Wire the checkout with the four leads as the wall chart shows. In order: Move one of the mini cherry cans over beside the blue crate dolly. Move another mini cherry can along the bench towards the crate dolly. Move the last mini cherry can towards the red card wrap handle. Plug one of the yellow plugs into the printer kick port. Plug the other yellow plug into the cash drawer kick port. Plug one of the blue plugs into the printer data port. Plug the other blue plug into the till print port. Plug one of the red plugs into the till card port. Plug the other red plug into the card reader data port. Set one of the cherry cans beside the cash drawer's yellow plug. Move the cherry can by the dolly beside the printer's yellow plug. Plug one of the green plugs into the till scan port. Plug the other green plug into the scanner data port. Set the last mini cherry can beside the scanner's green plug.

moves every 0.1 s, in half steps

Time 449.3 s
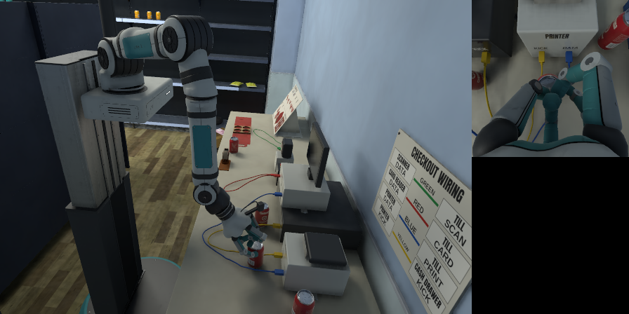C528 R526670419565576495433553448030t500517619i519490606m519523648r514483588l466487649e472522434

R496518502m491493496l512507496
hold
R497510500
Rm490498498
Rt500500499m506508500l495498500
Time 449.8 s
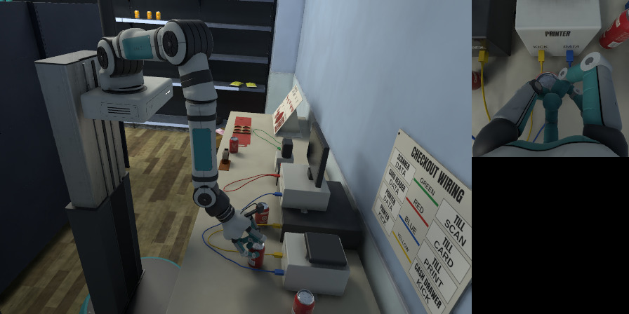C528 R526671419565576495433553448028t500517619i519490606m520518646r514483587l467483649e472523434

Rt500500499m505507498l491498500
Rm505507498l489498500
Rt500501501m507509499l492500500
R499504502m506508501l500501500
Rl505501500
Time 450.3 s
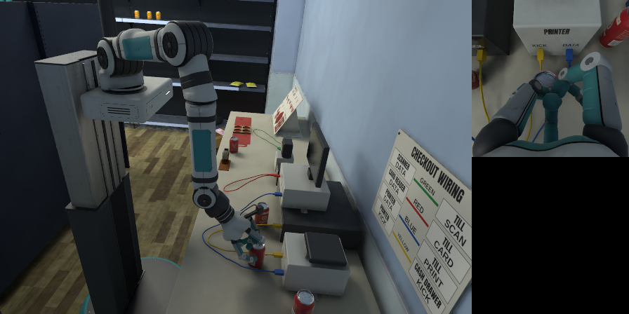C528 R525672418564576495433553448037t500517619i519490606m527529645r514483588l457481649e472524434

Rl506501500
hold
Rt500501499m500500501
Rl503501500
Rl504501500
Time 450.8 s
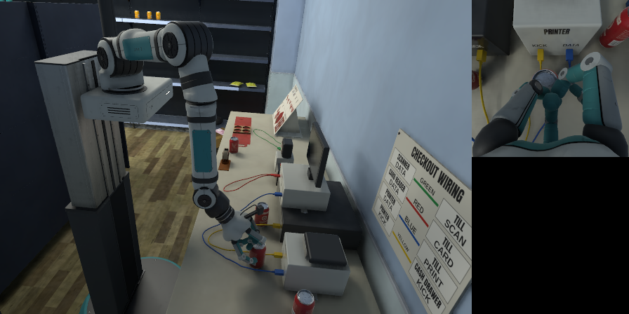C528 R525672418564576495433553448039t500517619i519490606m530532646r514483588l462481649e472524434

Rl505502500
Rl506502499
R497498503l507503499
R489476504l506504498
R480450502
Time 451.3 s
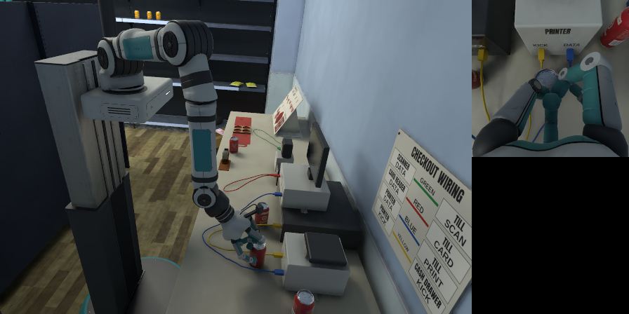C528 R525672419564576495433553448038t500516621i519490606m529532646r514482587l465482650e471522434

R473430504500502500500l500501499
R472424508503504503500m499501500l495500500
R489438520510506510500m498502500l493500500
R510460529517510517500m497502500l493501499
R520474535518514520500l495502499
